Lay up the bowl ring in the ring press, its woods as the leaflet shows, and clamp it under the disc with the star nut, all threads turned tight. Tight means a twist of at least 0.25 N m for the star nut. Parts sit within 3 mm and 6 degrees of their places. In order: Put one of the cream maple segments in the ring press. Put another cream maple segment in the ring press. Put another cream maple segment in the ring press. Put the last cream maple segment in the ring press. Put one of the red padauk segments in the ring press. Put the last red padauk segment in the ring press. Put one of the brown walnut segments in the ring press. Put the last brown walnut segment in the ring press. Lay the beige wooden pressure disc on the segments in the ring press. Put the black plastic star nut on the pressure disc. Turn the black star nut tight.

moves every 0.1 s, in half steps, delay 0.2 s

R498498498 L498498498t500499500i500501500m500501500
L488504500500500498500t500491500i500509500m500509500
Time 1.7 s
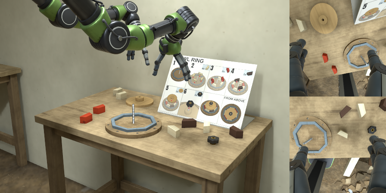C518 R525591592506599508586499449126t500425646i512574647m488574647e470543523 L491591664504600503556500417126t500575645i512426647m488426647e413535620

L475516503503500496500t500488500i500512500m500512500
L451530508508498491500t500489500i500511500m500511500
L432540515514496482500t500489500i500511500m500511500
L410544518523494470500t500489500i500511500m500511500
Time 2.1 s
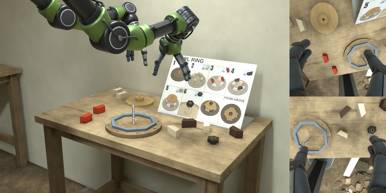C518 R525591592506600508586499449126t500425646i512574647m488574647e470543523 L489593665505600503556500417112t500565646i512436647m488436647e412536620

L396544519531494459500t500489500i500511500m500511500
L388542520539494449500t500489500i500511500m500511500
L381540520544494444500t500489500i500511500m500511500
L375540523547492442500t500489500i500511500m500511500
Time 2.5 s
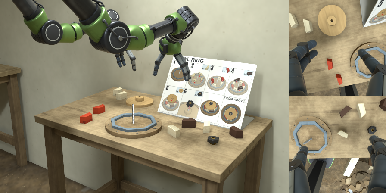C518 R525591593506600508586499449126t500425646i512574647m488574647e470543523 L476600668522596516559501419085t500552646i512450647m488450647e397550612

L368540526548490445500t500489500i500512500m500512500
L359542528539488457500t500497500i500502500m500502500
L354544533528486473500t500490498i500508499m500508499
L354546535509486496500t500496500i500504500m500504500
